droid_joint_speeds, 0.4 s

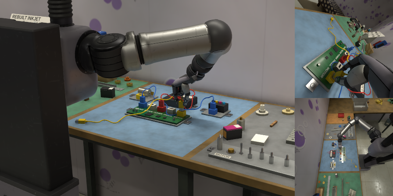R joints 105 50 53 95 -41 -44 -75, 481 -114 63, 3 1 -100, 1 100 1, 7, tips 11 25 105, 13 51 106, 6 37 56, -8 35 50. Torso joints 774. Base. Camera -834 -946 611, 76 57 -32, 59 -81 -3

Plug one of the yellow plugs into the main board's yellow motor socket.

[0.03, 0.11, -0.03, 0.15, -0.07, 0.21, 0.02, 1.00, 0.004, 0.042, -0.018, 0.009, -0.040, -0.019, 0.000, 0.000, -0.003, 0.000, 0.000, 0.000, 0.000, 0.000, 0.000, 0.000]
